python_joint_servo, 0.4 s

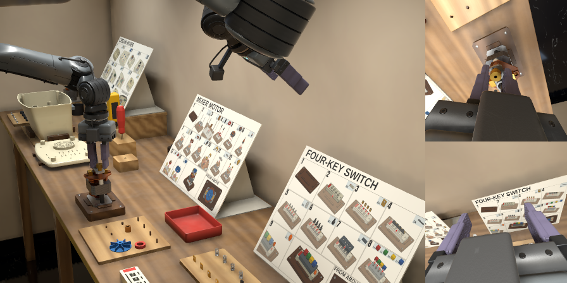R joints 28 62 -46 132 -56 -71 136, 471 -281 476, 74 -15 -65, -28 -95 -9, 94. L joints 2 31 -17 81 -64 -56 -61, 359 316 154, 0 -1 -100, -65 76 -1, 25. Torso joints 754. Base. Camera -417 -1061 720, 63 72 -31, 75 -66 0
right.servo_j([0.490, 1.074, -0.801, 2.311, -0.977, -1.243, 2.381])
right.gripper.move(0.094)
left.servo_j([0.030, 0.537, -0.291, 1.420, -1.120, -0.973, -1.071])
left.gripper.move(0.025)
torso.move(0.754)
base.move(0.000, 0.000, 0.000)

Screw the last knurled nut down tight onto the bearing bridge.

right.servo_j([0.492, 1.075, -0.805, 2.310, -0.969, -1.244, 2.376])
left.servo_j([-0.057, 0.348, -0.019, 1.432, -1.061, -1.166, -0.510])
